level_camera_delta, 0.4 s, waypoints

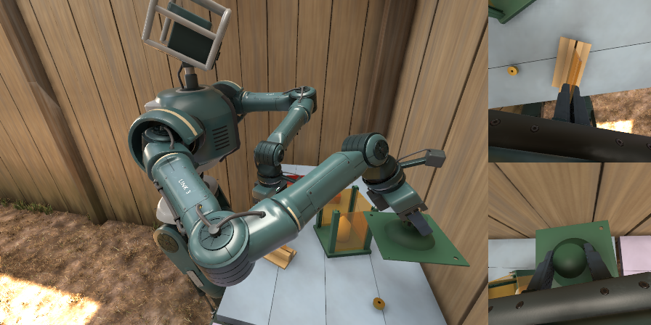R 337 348 380, 62 78 -4, -8 1 -100, 45. L 52 465 555, 1 100 1, -62 1 -78, 3. Base. Camera 614, -3 45 89, 100 6 0

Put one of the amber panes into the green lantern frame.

R499499500500500500490 L513430502500499500497 B500500500
